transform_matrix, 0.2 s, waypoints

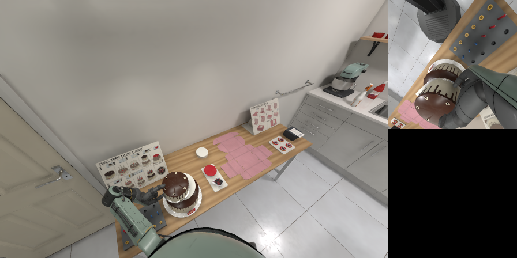R 418 279 1006, 70 -69 -18, -12 13 -98, 58, tips 20 3 149, 20 110 150, 8 52 89, -13 48 79. Base. Head 13 42. Camera 111 19 1816, 72 16 -67, 22 -97 0
matrix: -0.705 -0.122 0.699 0.418 -0.709 0.128 -0.693 0.279 -0.005 -0.984 -0.177 1.006; gripper: 0.058; thumb: 0.020 0.003 0.149; index: 0.020 0.110 0.150; middle: 0.008 0.052 0.089; ring: -0.013 0.048 0.079
base: 0.000 0.000 0.000
head: 0.224 0.734

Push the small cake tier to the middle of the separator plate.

matrix: -0.704 -0.119 0.700 0.426 -0.710 0.124 -0.693 0.271 -0.005 -0.985 -0.172 1.006; index: 0.020 0.109 0.150
head: 0.223 0.734
